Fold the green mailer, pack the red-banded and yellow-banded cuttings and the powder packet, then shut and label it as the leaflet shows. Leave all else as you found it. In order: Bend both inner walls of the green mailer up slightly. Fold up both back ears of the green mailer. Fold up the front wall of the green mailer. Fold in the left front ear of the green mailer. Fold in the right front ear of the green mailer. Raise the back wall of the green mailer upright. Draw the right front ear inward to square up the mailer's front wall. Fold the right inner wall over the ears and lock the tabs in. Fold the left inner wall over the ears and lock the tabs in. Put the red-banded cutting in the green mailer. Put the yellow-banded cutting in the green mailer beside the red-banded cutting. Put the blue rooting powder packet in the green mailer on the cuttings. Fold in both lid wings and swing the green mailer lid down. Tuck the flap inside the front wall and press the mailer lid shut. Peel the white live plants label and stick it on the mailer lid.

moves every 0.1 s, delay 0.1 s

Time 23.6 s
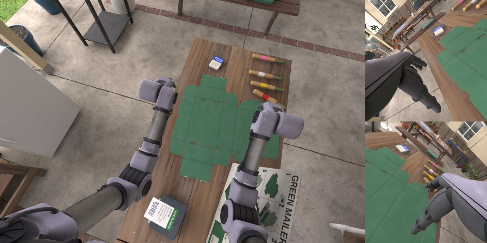C569 R583670321500600500530500595096t515488623i526605624m505606625r484606622l460602603e542644229 L482679354500600500470500405096t515512623i526395624m505394625r484394622l460398603e461645254

hold
R508488505504501496500t500503501i500497501m500496500r500496500l501497501
R520469513510503489500t500507501i499493501m500493500r501493500l501495503
R527456516514505485500t500510501i499490501m500490500r501490500l502493504
R527453515515505484500t500511500i499489500m500489500r501490500l501494503
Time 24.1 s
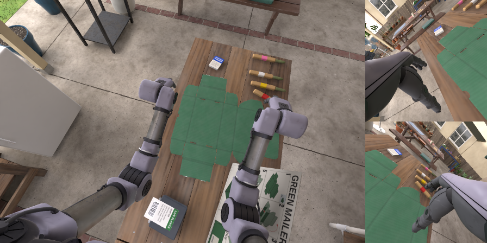C569 R589661325511599510532487594093t515493624i525600626m505601625r484601622l461599605e542644230 L482679355500600500470500405096t515512623i526395624m505394625r484394622l460398603e461645254

R525451512515504483500t500511500i499490500m500489500r501489500l501494503
R524449510515504483500t500511500i499490500m500489500r501489500l501494502
R521448507515504483500t500511500i499490500m500489500r501489500l501493502
R519447505514504483500t500511500i499490500m500489500r501489500l502491501
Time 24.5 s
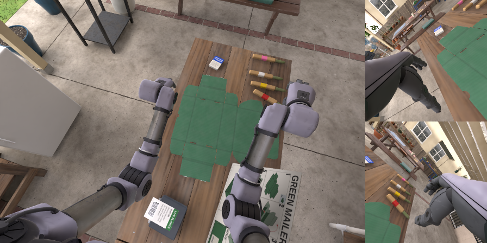C569 R601639331535589530532459585066t515506624i524587626m505588625r486587622l463590609e543643233 L482679355500600500470500405096t515512623i526395624m505394625r484394622l460398603e461645254

R516447502513504483500t500505500i500499500m500499500r500495500l502493500
R514445500513504483500t501518498i499493499m500496499r500496500l502493500
R509459499510502488500t499500500i500498500m500498500l500501500
R504482500505501494500t500501500i500496500m500495500r500497500l500498500
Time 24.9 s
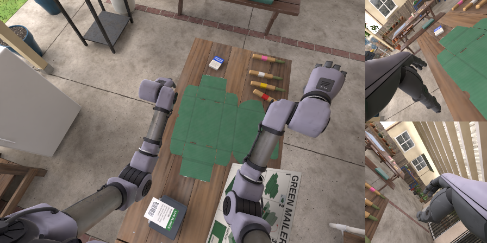C569 R608615332557570543523436574045t516520624i523579625m505581625r486580622l465580609e544641235 L482679355500600500470500405096t515512623i526395624m505394625r484394622l460398603e461645254

Rt500509499i499493500m500495500r500498500l501497500
Rt500499500i500499500m500498500l501496500
hold
hold
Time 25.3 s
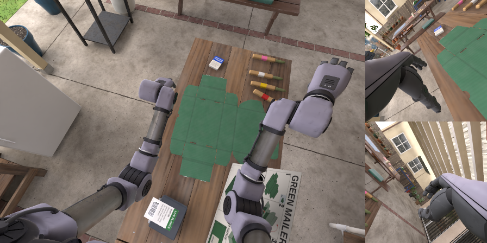C569 R609612332559567544521434572038t515522624i523575625m505576625r487577622l465578609e544641236 L482679354500600500470500405096t515512623i526395624m505394625r484394622l460398603e461645254

hold
B501504495
B502511487
R499500500 B504519478
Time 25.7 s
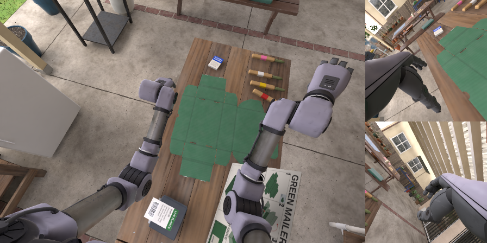C569 R609612332559567544521434572045t515517624i523577626m505577625r487577622l465578609e544641236 L482679354500600500470500405096t515512623i526395624m505394625r484394622l460398603e461645253

B505526470
B507533461
B509540453
B510546447
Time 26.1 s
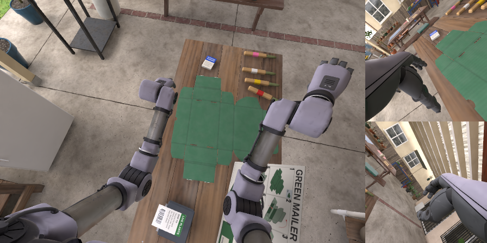C569 R609612332559567544521434572045t515517624i523577626m505577625r487577622l465578609e545641235 L482679354500600500470500405096t515512623i526395624m505394625r484394622l460398603e462645252

B512550442
B513555435
B514559430
B516563426
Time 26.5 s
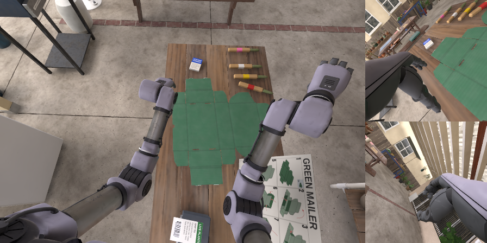C569 R609612332559567545521434572045t515517624i523577626m505577625r487577622l465578609e546641235 L482679355500600500470500405096t515512623i526395624m505394625r484394622l460398603e462645252

B517566422
B518568420
B518569418
B518569418
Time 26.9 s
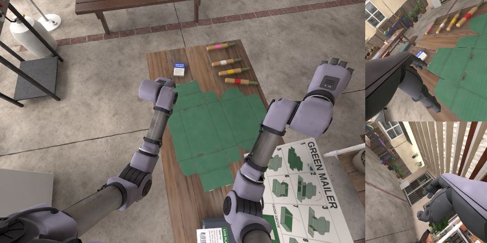C569 R609612332559567545521434572045t515517624i523577626m505577625r487577622l465578609e546641235 L482679354500600500470500405096t515512623i526395624m505394625r484394622l460398603e463645251

B517568420
B517568419
B516565423
B516563425
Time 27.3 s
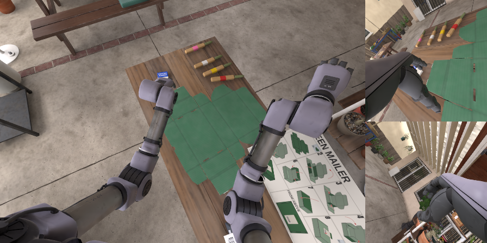C569 R609613332559567545521434572045t515517624i523577626m505577625r487577622l465578609e546641235 L482679355500600500470500405096t515512623i526395624m505394625r484394622l460398603e462645251

B515560428
B514555435
B512551440
B511546446
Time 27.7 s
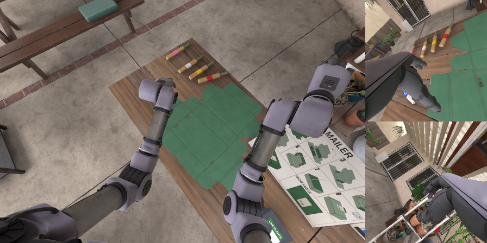C569 R609612332559567545521434572045t515517624i523577626m505577625r487577622l465578609e546641235 L482679354500600500470500405096t515512623i526395624m505394625r484394622l460398603e462645252

B509540453
B507533461
B505527469
B504519477
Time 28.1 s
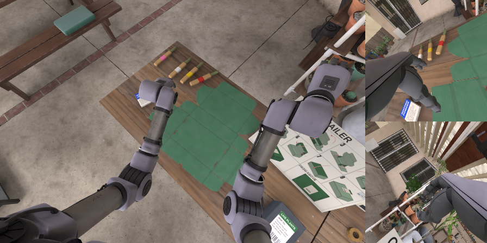C569 R609612332559567545521434572045t515517624i523577626m505577625r487577622l465578609e545641235 L482679355500600500470500405096t515512623i526395624m505394625r484394622l460398603e461645253

B502511486
B501505494
hold
hold
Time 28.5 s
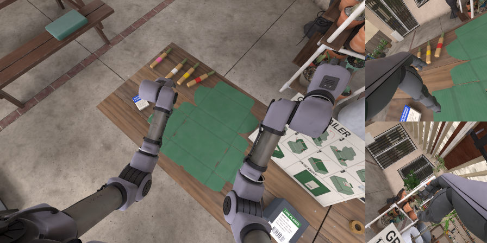C569 R609612332559567544521434572045t515517624i523577626m505577625r487577622l465578609e544641235 L482679354500600500470500405096t515512623i526395624m505394625r484394622l460398603e461645254

hold
hold
hold
Lm500501500
Lm500515500r501508501l500501501
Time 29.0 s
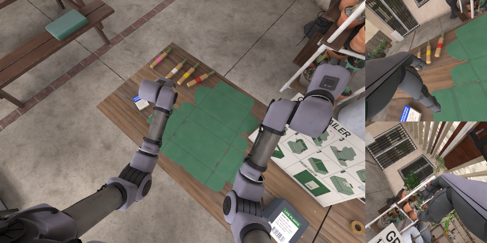C569 R609612332559567544521434572045t515517624i523577626m505577625r487577622l465578609e544641235 L482679354500600500470500405096t515512623i526395624m505394625r484394622l460398603e461645254

Lm500547485r503538496l504520506
Li500501500m500556465r505563470l511551498
Lm500544453r504555450l512562471
Lm500519463r502529453l508542452
